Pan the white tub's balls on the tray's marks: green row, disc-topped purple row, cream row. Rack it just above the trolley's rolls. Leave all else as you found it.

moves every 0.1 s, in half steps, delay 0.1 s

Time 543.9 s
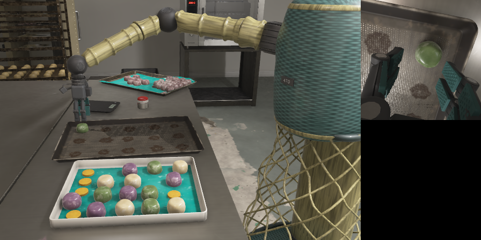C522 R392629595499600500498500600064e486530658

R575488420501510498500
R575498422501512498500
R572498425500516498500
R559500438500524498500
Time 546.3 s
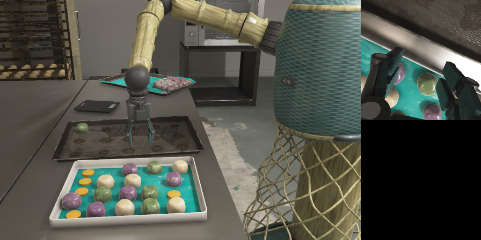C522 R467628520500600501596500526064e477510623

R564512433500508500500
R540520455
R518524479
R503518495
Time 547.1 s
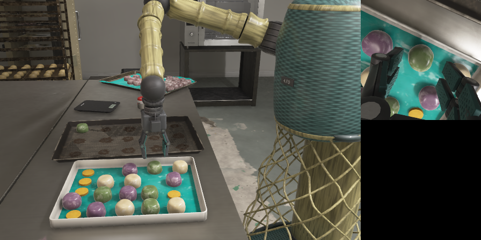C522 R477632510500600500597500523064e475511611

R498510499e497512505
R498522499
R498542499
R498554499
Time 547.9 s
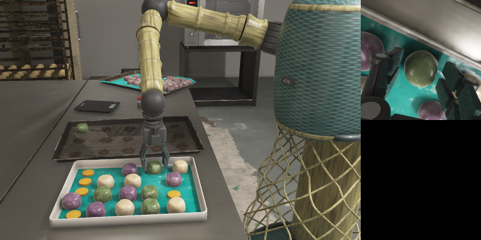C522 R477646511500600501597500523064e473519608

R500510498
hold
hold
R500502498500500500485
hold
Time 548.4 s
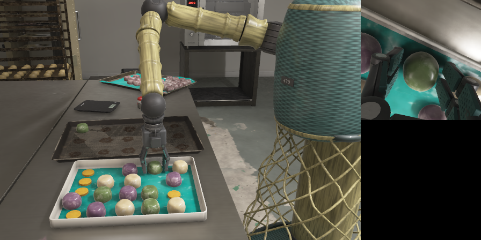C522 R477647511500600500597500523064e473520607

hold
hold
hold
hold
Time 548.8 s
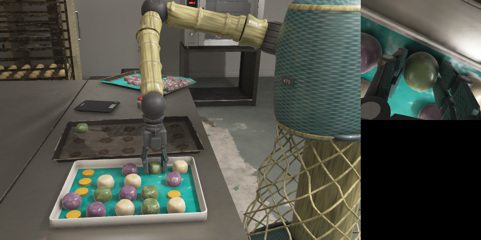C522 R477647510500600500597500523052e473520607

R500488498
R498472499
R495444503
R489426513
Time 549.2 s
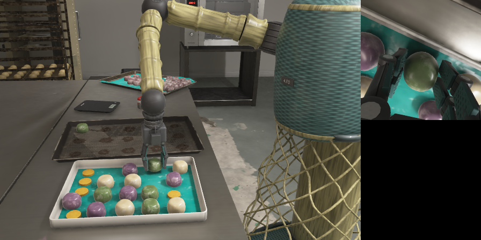C522 R476641511500600500597500523052e474516610

R471436540
R451460568
R439482585
R438494590
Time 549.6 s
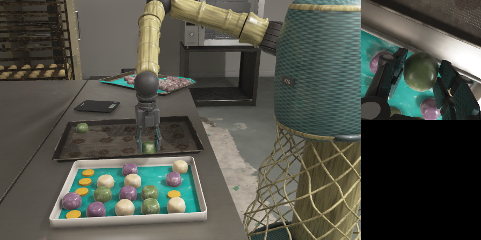C522 R467631524500600500597500523052e478511626

R438498590e522514589
R438498590
R438498590
R438500590
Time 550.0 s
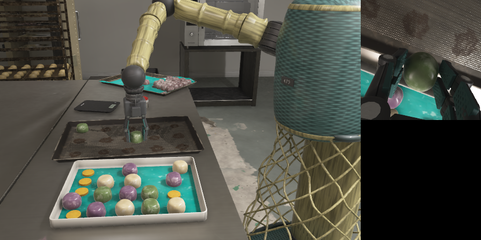C522 R454630544500600500597500523052e483514645

R438500590
R438502590
R438502590
R436502590
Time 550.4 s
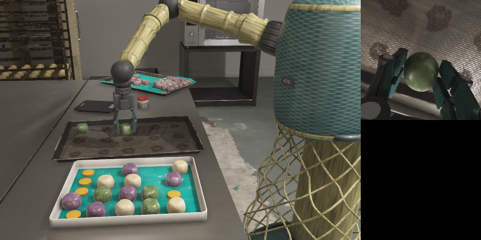C522 R440630564500600500597500523052e489517659

R438502590
R440502589
R438504590
R437506588e519524536
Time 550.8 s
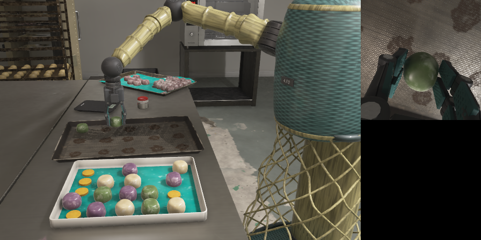C522 R427630584500600500597500523052e494521669

R438506590
R439512587
R450534572
R462558555
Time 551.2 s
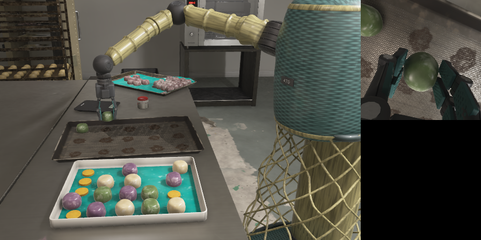C522 R414634603500600500597500523052e496526674

R478566528
R491558506
R499542496
R501526496
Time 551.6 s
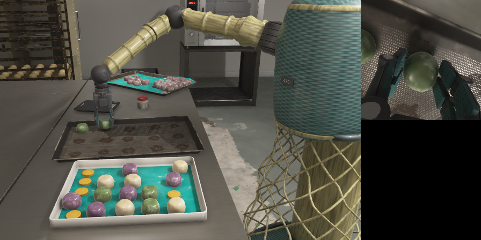C522 R411646607500600500597500523052e494530671

hold
R500504498
hold
hold
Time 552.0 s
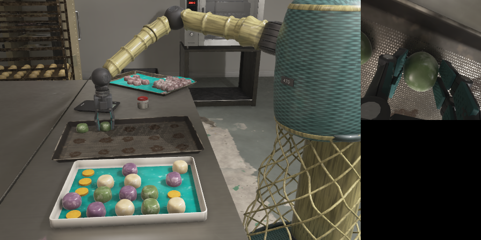C522 R411647607500600500597500523052e494530671

hold
hold
R501500498500500500512
hold
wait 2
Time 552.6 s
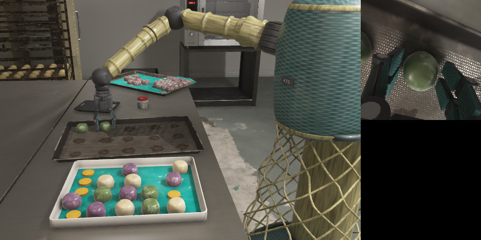C522 R411647607500600500597500523064e494530671

R498494499
R498482499
R499460494
R501432489
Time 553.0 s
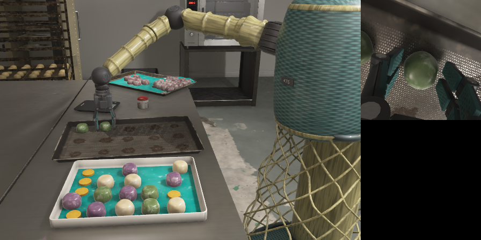C522 R411645607500600500597500523064e495529672

R505422470
R510432440
R514454414501502498500
R518478397
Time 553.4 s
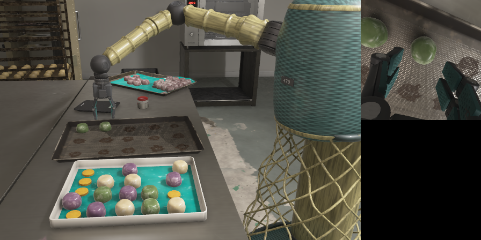C522 R413629598499600500597501523064e494523670

R520492390
R522498388
R522498389500502500500
R520500390498506500500
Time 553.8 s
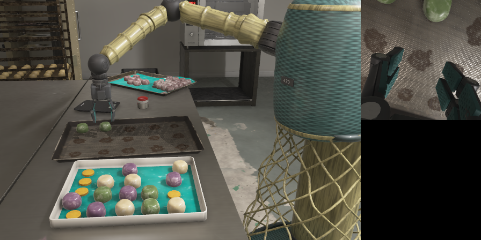C522 R418627575500600501598500522064e487518656

R520500388498506500500
R520500390500506500500
R520500390500506500500
R520502388
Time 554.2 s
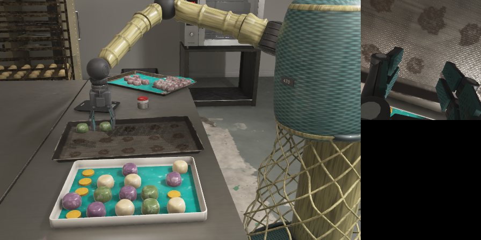C522 R423627552500600501599500517064e480515639

R520502390500504500500
R520502390500504500500
R522502388498504500500
R520502390498506500500
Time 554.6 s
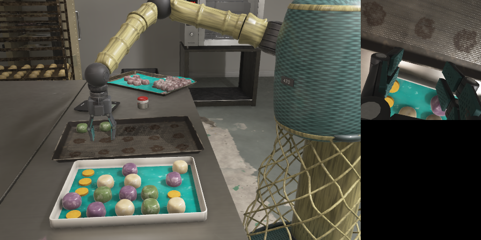C522 R427627528500600501599500514064e476514620

R520502390500506500500
R520502390500506500500
R520504388
R520504390498502500500
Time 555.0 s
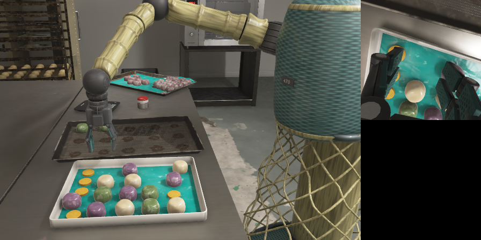C522 R432627504500600501600500510064e473515600

R522506389498502500500
R520508390
R519510394
R517512403
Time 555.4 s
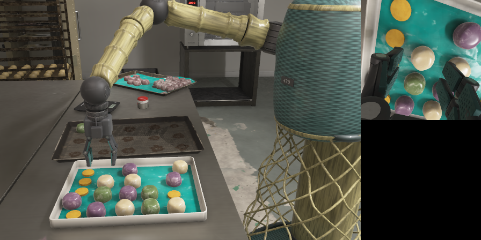C522 R437628481500600500600500509064e474519580

R513516427
R508524457
R502522483
R499512496
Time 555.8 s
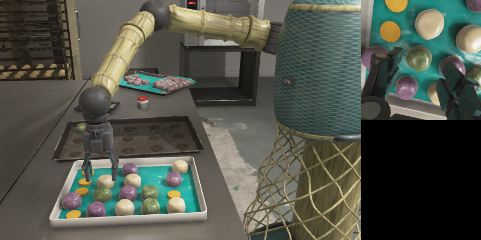C522 R440631468500600500600500508064e475522570

hold
hold
R498512499
R498524499
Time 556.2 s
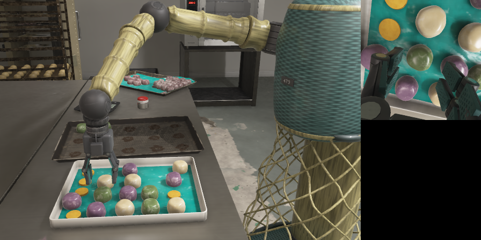C522 R440633468500600500600500509064e474523570

R498542499
R495554497
R497552497
R500544498
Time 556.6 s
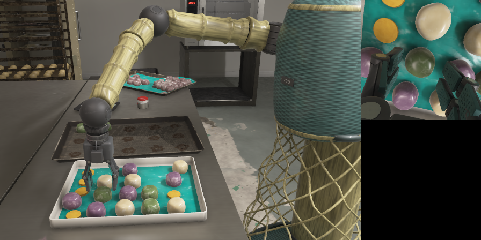C522 R439642468500600500600500509064e474530568

R500530498
R500522498
hold
R500506498
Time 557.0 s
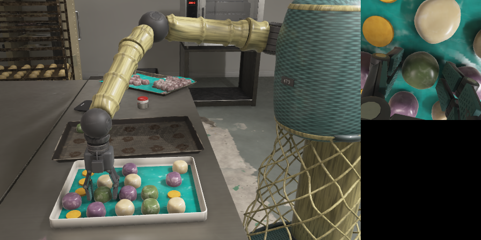C522 R439647468500600500600500509064e474532567

R500502498500502500485
hold
hold
hold
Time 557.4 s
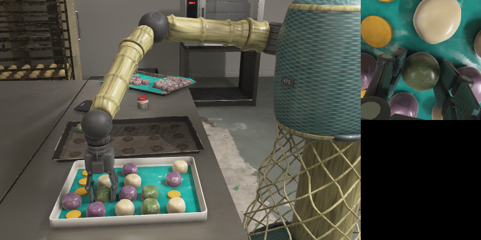C522 R439647468500600500600500508053e474532567

hold
hold
R498488499
R498472499
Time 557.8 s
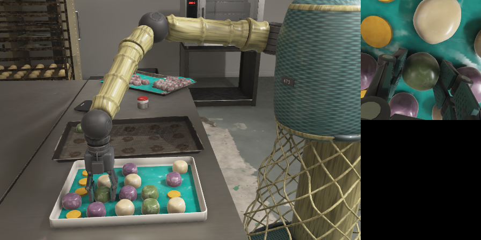C522 R439647468500600500600500508053e474532567

R499444504
R502428516
R500434549
R500460584
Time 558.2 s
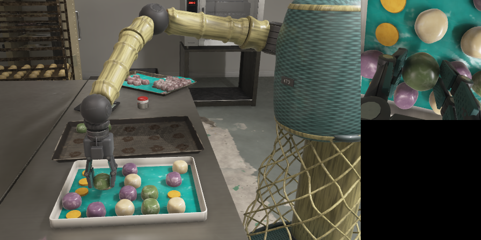C522 R439633473499600500600501508053e474522575

R499482605
R498494610
R498500610
R500500609
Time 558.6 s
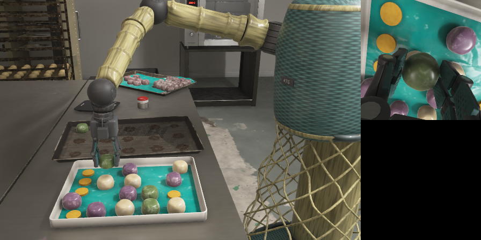C522 R439630493500600499600500508053e473517592

R501500611
R501500611
R498502610
R498502610
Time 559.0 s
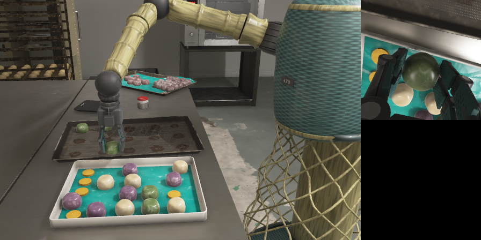C522 R439630521500600499600500508053e476514619

R500502609
R501500611
R500502609
R500502609
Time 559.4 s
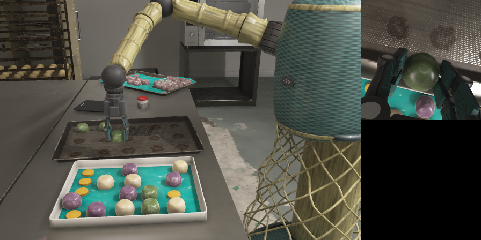C522 R439630542500600499600500508053e480514636

R500502609
R500502609
R498502608
R498504608
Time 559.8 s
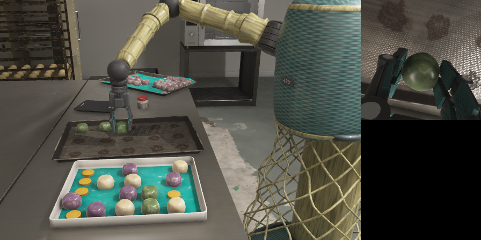C522 R439630569500600499600500508053e491516662

R500504609
R500504609
R500506607
R499512605
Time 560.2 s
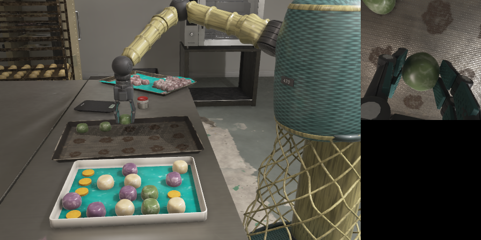C522 R439631593500600499600500508053e503522681

R500534591
R498556568
R498566535
R498560509
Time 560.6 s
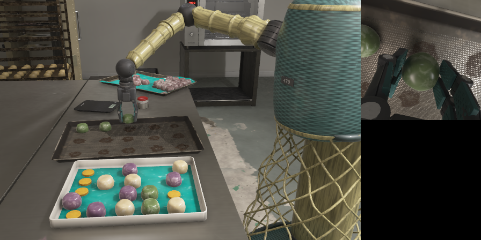C522 R439641609500600499600500508053e509529689

R500542498
R500524498
R500510498
hold
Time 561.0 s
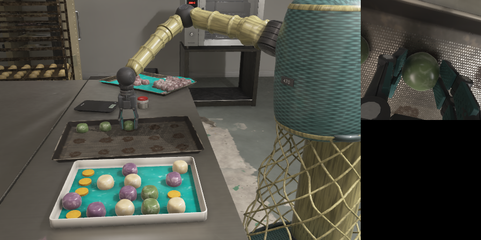C522 R439647609500600500600500508053e507529687

hold
hold
hold
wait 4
R499500496502500500511
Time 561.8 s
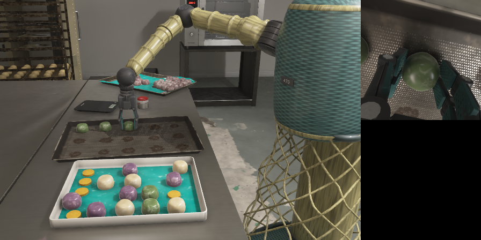C522 R439647609500600500600500508053e507529687

hold
R500500498
hold
R500494498
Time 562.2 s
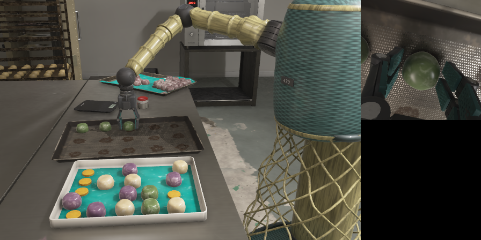C522 R439647609500600500600500508064e507529687

R499482496
R501460494
R502434491
R506424474500496500500
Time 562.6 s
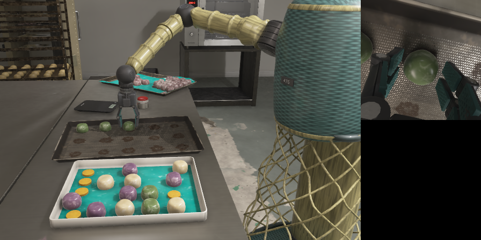C522 R439641608500600500600500508064e510528689

R513430445500492500500
R519452417500488498500
R523476400501488498500
R525492393502488500500e449470434
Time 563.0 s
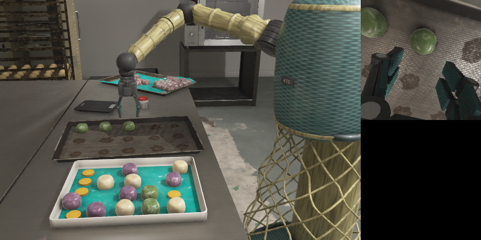C522 R442628596500600500599500514064e505521683

R527498392500490500500
R524498405498486500500
R518498423498474500500
R513500437498466499500
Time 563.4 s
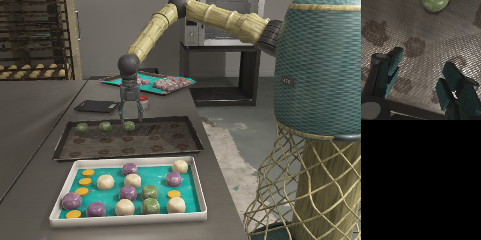C522 R447627577500600501598500522064e497516672

R513502443500464498500
R514500439500464500500
R516500432500462500500
R519500425500462500500
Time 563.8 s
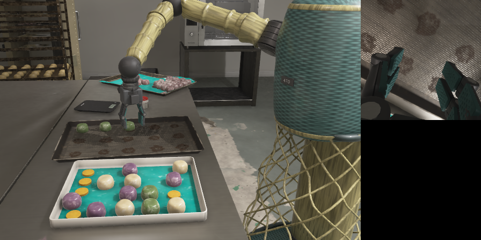C522 R451627562500600501587500550064e490513658

R520502421498464500500
R520502421500464500500
R520502421500464498500
R519500417500464498500
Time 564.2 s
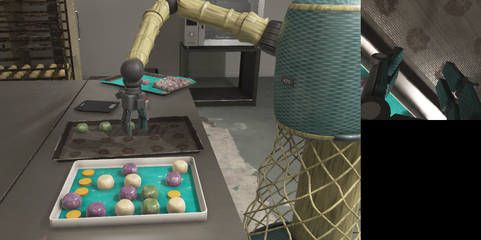C522 R455627548500600501572500569064e485511648

R519502419500464500500
R519500417498464500500
R521502419498462500500
R520502421500462500500e481510441
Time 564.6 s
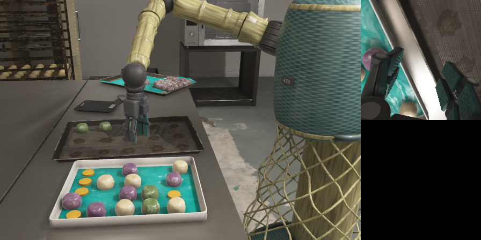C522 R460627528500600500547500588064e479510628

R517502426500464500500e484510442
R516502432498464500500
R515502436498464500500
R514504441500464500500
